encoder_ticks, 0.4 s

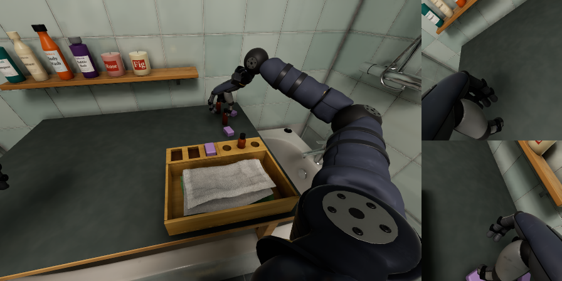R joints 79 79 -61 95 93 -72 -6, 529 -440 137, -1 1 -100, 94 35 -1, 47, tips 15 16 124, 24 78 126, 7 78 126, -10 40 66, -21 39 60. L joints 109 52 -84 118 80 -81 54, 502 163 192, 0 1 -100, -97 23 0, 26, tips 14 -26 124, 21 -68 125, 4 -68 125, -13 -68 122, -28 -70 109. Torso joints 540. Base. Head -39 40. Camera 116 -54 461, 59 -48 -64, -63 -78 0
2944,2952,1357,3124,3111,1231,1983,47,15,16,124,24,78,126,7,78,126,-10,40,66,-21,39,60,3290,2642,1087,3387,2964,1127,2661,26,14,-26,124,21,-68,125,4,-68,125,-13,-68,122,-28,-70,109,540,0,0,2048,1604,2505

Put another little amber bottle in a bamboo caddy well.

2952,2917,1346,3023,3022,1244,2058,48,15,16,124,24,77,126,7,78,126,-10,40,66,-21,39,60,3289,2642,1087,3388,2963,1128,2661,27,15,-27,124,21,-67,125,4,-67,125,-13,-67,122,-27,-70,109,541,0,0,2048,1604,2505
